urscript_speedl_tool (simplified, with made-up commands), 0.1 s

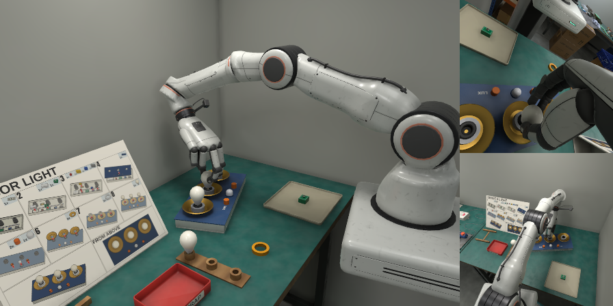R -79 490 1029, -1 100 -1, 66 0 -75, 34, tips 26 37 176, 34 92 177, 9 92 177, -14 61 79, -32 59 72. Base. Camera 594, 0 37 93, 100 1 0

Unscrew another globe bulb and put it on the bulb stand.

speedl(in_tool([0.001, -0.006, -0.003, 0.01, 0.04, -1.85]), a=5)
rq_move(219)
set_thumb([0.000, 0.000, 0.000])
set_index([0.000, 0.000, 0.000])
set_middle([0.000, 0.000, 0.000])
set_ring([0.000, 0.000, 0.000])
set_little([0.000, 0.000, 0.000])
set_base([0.000, 0.000, 0.00])
